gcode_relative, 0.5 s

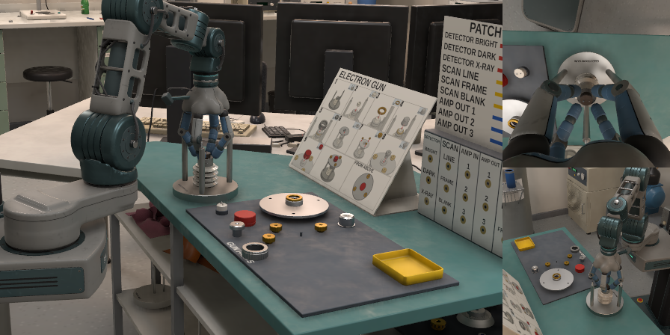R 412 389 109, 0 0 -100, 48 88 0, 32, tips 0 -26 158, 26 0 158, 0 26 158, -25 0 158. Base. Camera 217 -1446 625, 16 94 -29, 99 -16 2

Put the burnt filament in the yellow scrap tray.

G91 G1 X0.0 Y0.0 Z0.0 A0.0 B0.0 C0.0 S5.4
M100 (thumb) 0.0 3.9 -1.5
M100 (index) -5.4 0.0 -2.2
M100 (middle) 0.0 -4.7 -2.4
M100 (ring) 4.9 0.0 -2.3
